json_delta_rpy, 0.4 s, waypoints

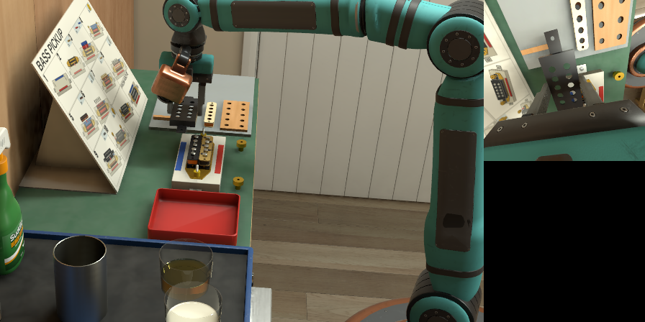R 656 -182 74, 0 1 -100, -100 -5 0, 54. Camera 448 1371 858, 4 -86 -50, -99 -9 7

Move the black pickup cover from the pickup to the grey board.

{"arm": {"position": {"x": 50.5, "y": -115.9, "z": -11.2}, "rotation": {"roll": -0.6, "pitch": -0.2, "yaw": 0.7}, "grip": 0.38}}
